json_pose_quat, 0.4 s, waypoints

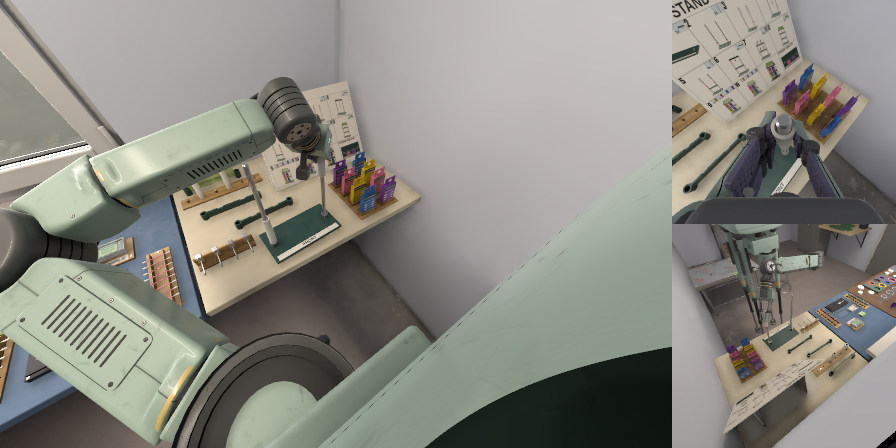R 665 -292 255, 48 -48 -73, -72 -69 -2, 20. Base. Camera 219 -42 591, 53 -35 -77, -56 -83 0
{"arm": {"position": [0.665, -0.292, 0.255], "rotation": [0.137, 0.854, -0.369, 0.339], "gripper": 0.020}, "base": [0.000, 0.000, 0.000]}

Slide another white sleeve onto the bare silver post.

{"arm": {"position": [0.664, -0.292, 0.157], "rotation": [0.138, 0.854, -0.370, 0.339], "gripper": 0.016}}
